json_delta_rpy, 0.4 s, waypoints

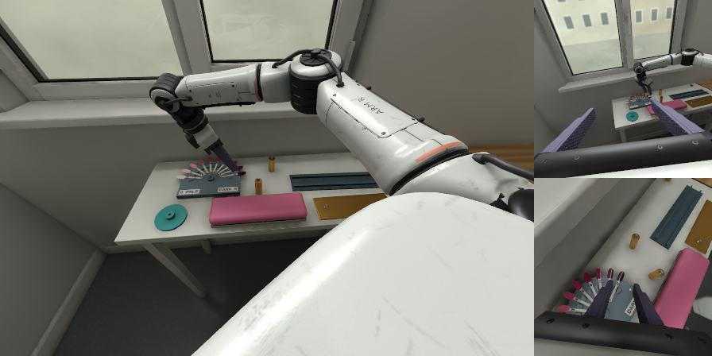R 559 -247 91, -6 -39 -92, -99 16 -1, 46. L 327 237 367, 70 -64 -32, -67 -74 2, 128. Base. Head -40 45. Camera 133 -52 469, 55 -45 -71, -64 -77 0

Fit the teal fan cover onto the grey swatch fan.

{"right": {"position": {"x": -2.3, "y": 37.7, "z": 13.1}, "rotation": {"roll": -0.7, "pitch": -0.1, "yaw": 25.2}}, "left": {"position": {"x": -0.1, "y": -0.1, "z": 0.2}}, "base": {"forward": -0.1, "left": 0.1, "turn_left": 0.0}, "head": {"pan": 0.1, "tilt": 0.0}}
